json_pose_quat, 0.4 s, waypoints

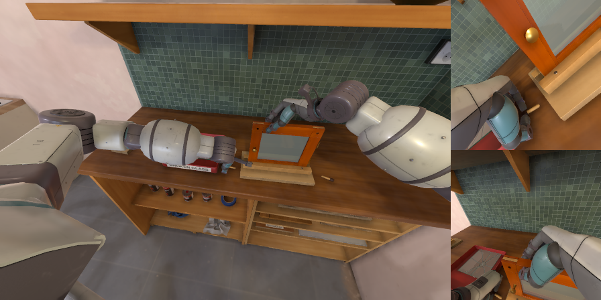R 660 67 239, -14 56 -82, 97 25 1, 13, tips 22 40 153, 30 73 155, 6 74 154. L 599 222 1, -2 15 -99, -98 -18 -1, 2, tips 24 -41 134, 27 -72 136, 9 -54 93. Base. Head 22 43. Camera 113 31 606, 68 27 -69, 37 -93 0
{"right": {"position": [0.660, 0.067, 0.239], "rotation": [0.236, -0.584, -0.754, -0.187], "gripper": 0.013, "thumb": [0.022, 0.040, 0.153], "index": [0.030, 0.073, 0.155], "middle": [0.006, 0.074, 0.154]}, "left": {"position": [0.599, 0.222, 0.001], "rotation": [0.052, -0.767, 0.637, 0.057], "gripper": 0.002, "thumb": [0.024, -0.041, 0.134], "index": [0.027, -0.072, 0.136], "middle": [0.009, -0.054, 0.093]}, "base": [0.000, 0.000, 0.000], "head": [0.381, 0.756]}

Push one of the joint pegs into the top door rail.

{"right": {"rotation": [0.236, -0.583, -0.755, -0.186], "gripper": 0.000, "thumb": [0.028, 0.090, 0.127], "index": [0.028, 0.038, 0.137], "middle": [0.007, 0.057, 0.146]}, "left": {"position": [0.598, 0.222, 0.000], "rotation": [0.052, -0.766, 0.637, 0.058], "gripper": 0.000, "thumb": [0.025, -0.047, 0.130], "index": [0.028, -0.067, 0.132], "middle": [0.009, -0.054, 0.088]}}
